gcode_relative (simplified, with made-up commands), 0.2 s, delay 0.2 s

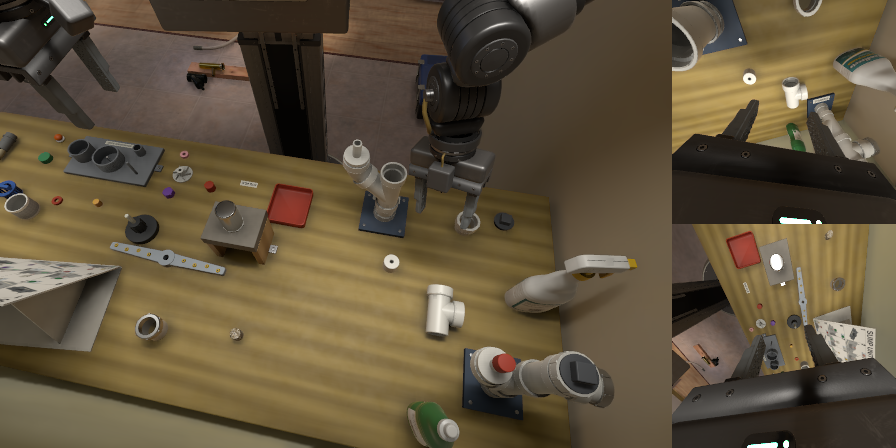R 420 -141 402, 0 0 -100, 98 -18 0, 55. L 460 344 208, 33 10 -94, 49 83 26, 68. Base. Camera 746 179 723, -45 -2 -89, -4 100 -1

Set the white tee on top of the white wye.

T2 G91 G1 X12.6 Y10.1 Z-36.7 A-4.4 B-4.1 C4.5 S68.3
